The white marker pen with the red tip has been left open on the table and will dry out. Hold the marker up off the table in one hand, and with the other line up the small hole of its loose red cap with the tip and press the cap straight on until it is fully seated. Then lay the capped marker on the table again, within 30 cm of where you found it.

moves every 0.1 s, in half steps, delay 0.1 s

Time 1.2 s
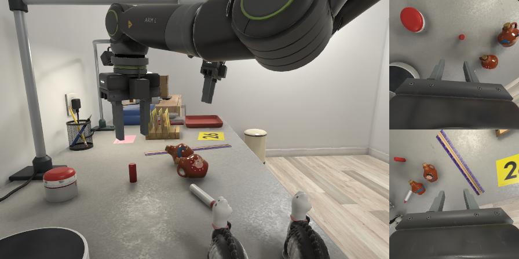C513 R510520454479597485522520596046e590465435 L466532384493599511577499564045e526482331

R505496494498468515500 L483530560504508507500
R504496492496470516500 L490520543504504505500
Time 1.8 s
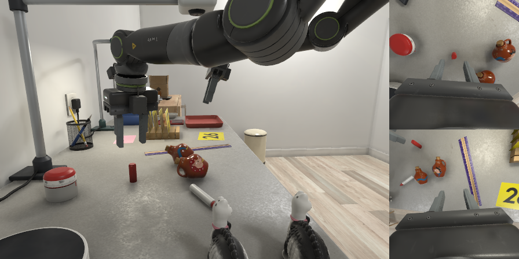C513 R511520452469591473483522596046e595470436 L462538395490599514580500561045e525481340

R508494493498472515500
R508498493500476513500
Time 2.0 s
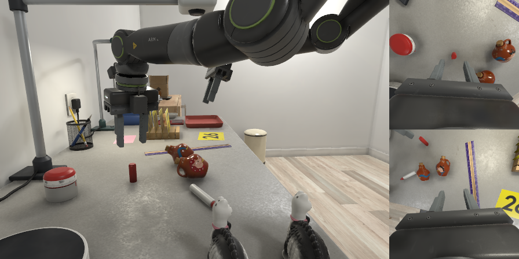C513 R511519451467589469468521593046e596471436 L462538395490598514579500561045e525481340

R506496494500480513500
R506496494500486508500
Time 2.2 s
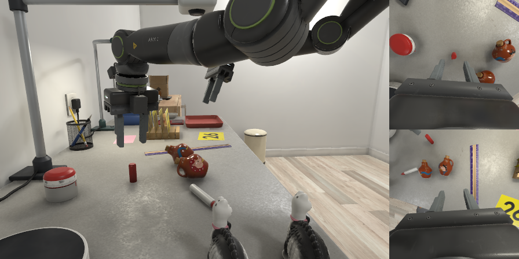C513 R512519450465588467462519591046e597472437 L462538395490598514579500561045e525481340

R505498496499494504500
hold
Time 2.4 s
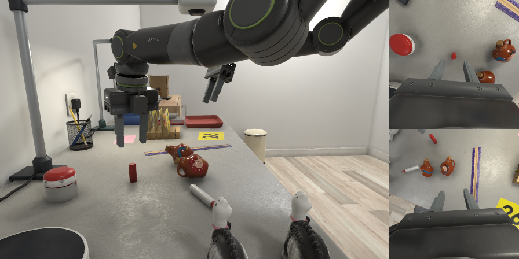C513 R512519450464587466459519589046e598473437 L462538395490598514579500561045e525481340

R504498499500500500500
hold
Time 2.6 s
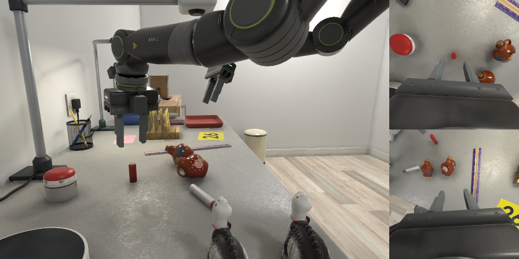C513 R512519450465587466459519589046e598473437 L462538395490598514579500561045e525481340

hold
hold
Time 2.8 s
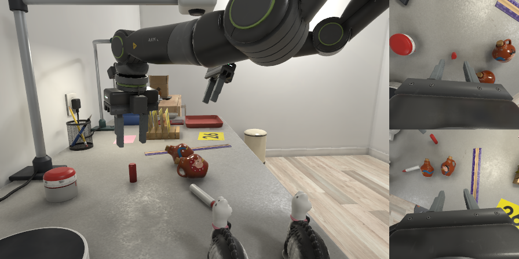C513 R512519450465587466459519589046e598473437 L462538395490598514579500561045e525481340

hold
R506496500 L506494500
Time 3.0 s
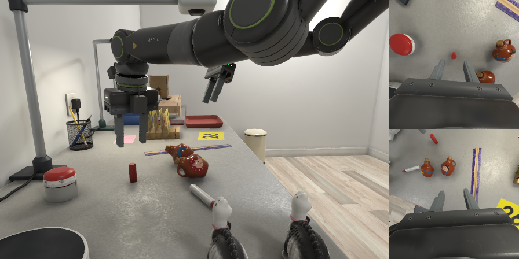C513 R512519450465587466459519589046e598473437 L462538395490598514579500561045e525481340

R508496500
hold
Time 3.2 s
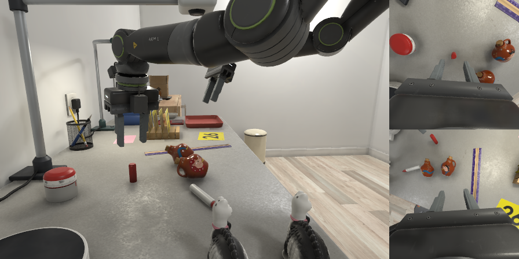C513 R512519450465587466460519590046e598473436 L463537395490598514579500561045e526481340

hold
L502498499
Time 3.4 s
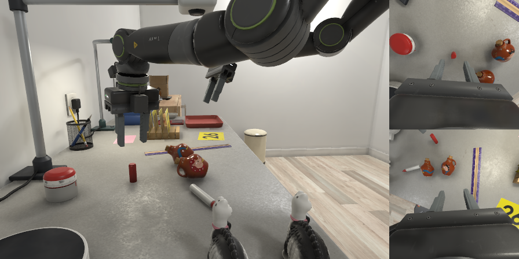C513 R512519450465587466460519590046e598473436 L463537395490598514579500561045e526481340

L502500499
L500512500
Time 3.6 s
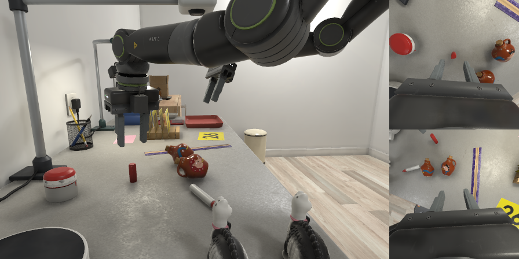C513 R512519450465587466460519590046e598473436 L463538395490598514579500561045e525481340

L499526503
L497544505
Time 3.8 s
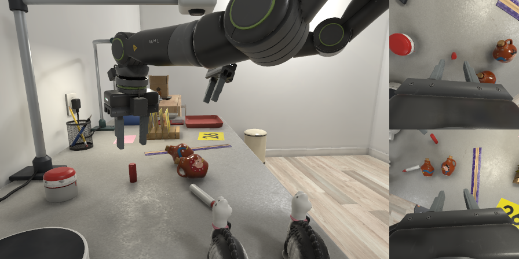C513 R512519450465587466460519590046e598473436 L462542395490599514579500561045e525481341

L497558505
L499554504
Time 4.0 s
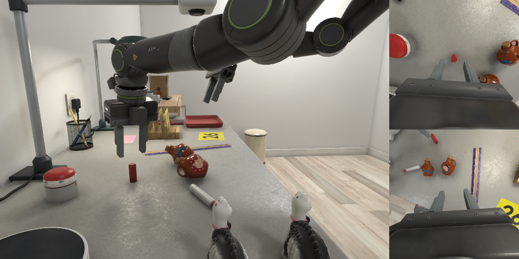C513 R512519450465587466460519590046e598473436 L461548395490599514579500561045e525480344

L501542502
L501524502
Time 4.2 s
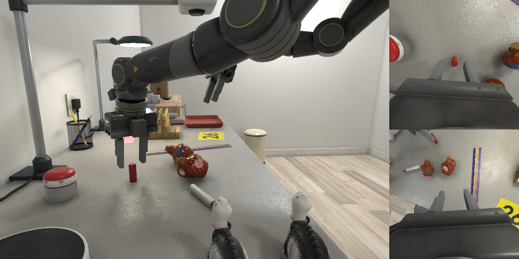C513 R512519450465587466460519590046e598473436 L461554396490599514580500561045e524479346

L502510499
L504500499
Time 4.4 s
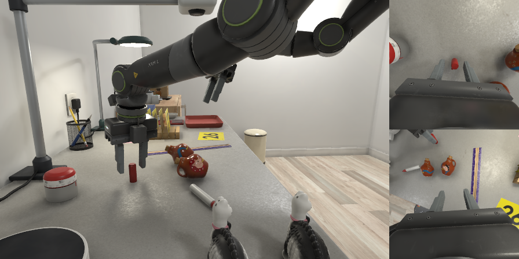C513 R512519450465587466460519590046e598473436 L461555396490599514580500561045e524478347

hold
hold
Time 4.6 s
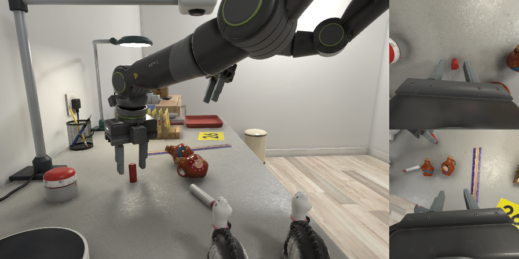C513 R512519450465587466460519589046e598473436 L461555396490598514579500561045e524478347

L502498499501500502460
L502498499501500502460
